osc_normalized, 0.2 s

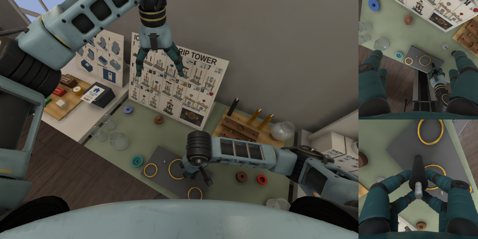R 258 -54 875, -1 -1 -100, -47 88 0, 18, tips 19 -17 131, 19 18 131, -19 5 127, -19 -5 127. L 493 60 1163, 0 0 -100, 0 -100 0, 112, tips 19 66 131, 19 -66 131, -19 -66 131, -19 66 131. Base. Head 0 58. Camera 123 -1 1455, 53 0 -85, 0 -100 0

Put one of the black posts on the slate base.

[0.002, -0.009, 0.000, -0.003, -0.011, -0.174, 0.94, 0.000, 0.000, 0.000, 0.000, 0.000, 0.000, 0.000, 0.000, 0.000, 0.000, 0.000, 0.000, 0.000, 0.000, 0.000, 0.000, 0.000, 0.000, -1.00, 0.000, 0.000, 0.000, 0.000, 0.000, 0.000, 0.000, 0.000, 0.000, 0.000, 0.000, 0.000, 0.000, 0.000, 0.000, 0.000, 0.000]
